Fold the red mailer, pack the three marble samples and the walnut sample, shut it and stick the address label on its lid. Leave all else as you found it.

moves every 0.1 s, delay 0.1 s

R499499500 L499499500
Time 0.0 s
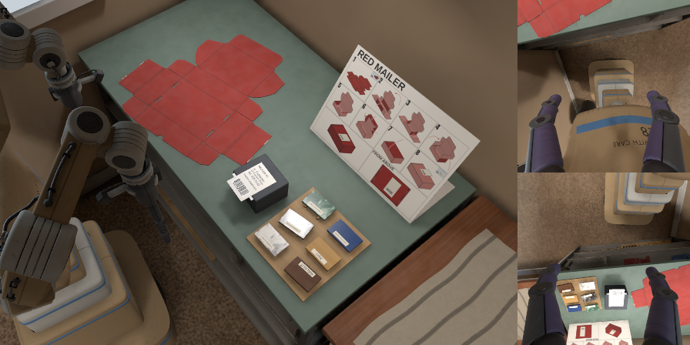C558 R444731373500600500451500587126t500426646i500574647e418668324 L393737437500600500549500413126t500575646i500426647e346668470

R498496500 L498496500
R498488500e499490502 L498489500e503493500
R498480500e499482501 L498481500e505485501
R498477500e499478502 L498477500e505481500
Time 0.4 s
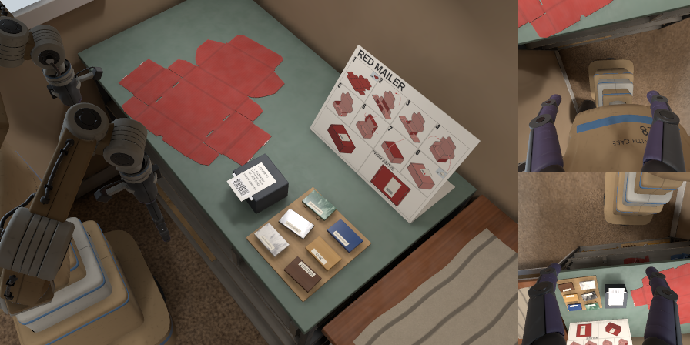C558 R444728373500600500451500587126t500426646i500574647e418666324 L393733437500600500550500413126t500575646i500426647e346667470

R499478500e500479503 L499478500e505483500
R499482500e502482501 L499483500e507486502
R499490501e503490501 L499491500e507493503
Le505500502
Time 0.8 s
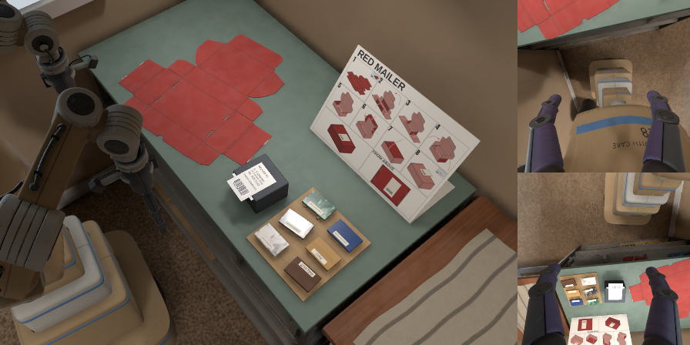C558 R444720373500600500451500587126t500426646i500574647e417657324 L393725437500600500549500413126t500575646i500426647e348659470

R499499500 L499499501
hold
L498498500
hold
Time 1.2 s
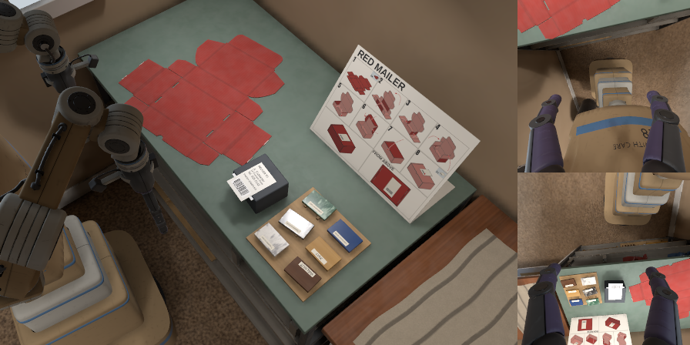C558 R444720373500600500451500587126t500426646i500574647e418656324 L393725437500600500549500413126t500575646i500426647e349659471

B503498502
B511495507
B521490512
B529486517
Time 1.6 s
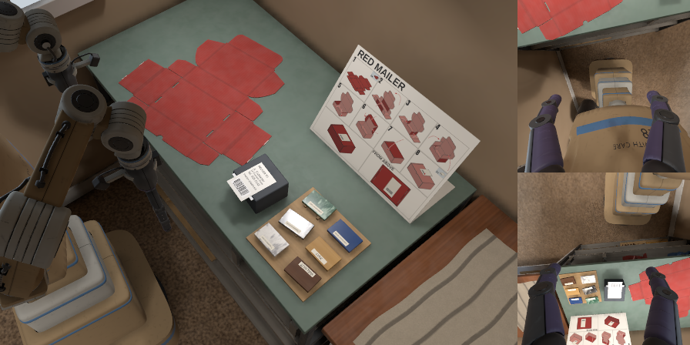C558 R447720374500600500450500586126t500426646i500574647e421656325 L395725438500600500551500414126t500575646i500426647e351659471

B535483521
B539481523
B541481524
B539482523
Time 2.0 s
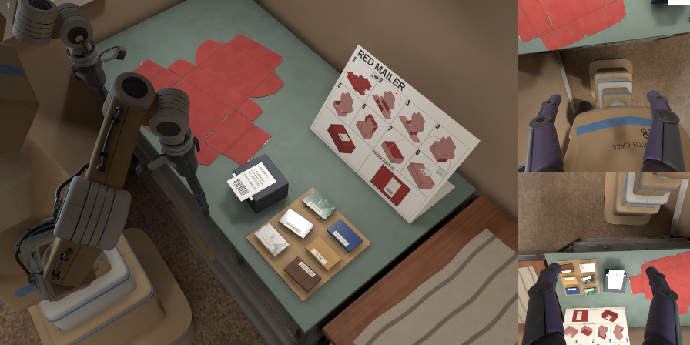C558 R469720384500600500443500582126t500426646i500574647e446656333 L412725444500600500557500418126t500575646i500426647e365659473

B534483520
B527486516
B520491512
B509496506
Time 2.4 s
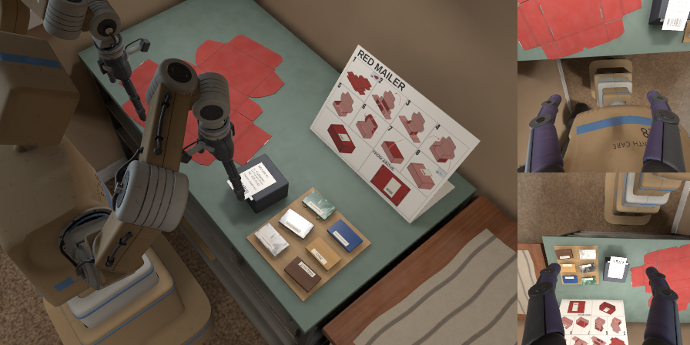C558 R482720391500600500440500580126t500426646i500574647e460656338 L422725448500600500561500421126t500575646i500426647e373659475

hold
hold
hold
hold
